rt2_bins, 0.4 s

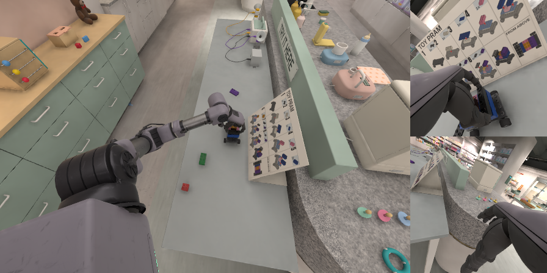R 411 -302 191, 11 24 -96, 94 30 18, 96, tips 15 -12 123, 26 105 124, 5 106 125, -16 106 122, -40 102 103. L 506 441 104, 0 1 -100, -95 32 0, 38, tips 14 -10 124, 24 -81 126, 5 -45 63, -12 -43 55, -28 -41 51. Base. Head 68 57. Camera 186 65 770, 20 50 -84, 93 -37 0

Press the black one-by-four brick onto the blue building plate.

0 128 128 128 128 128 128 0 128 128 128 128 128 128 128 128 128 128 128 128 128 128 128 128 128 126 128 128 128 194 128 128 128 128 128 128 128 128 128 128 128 128 128 128 128 128 128 128 128 128
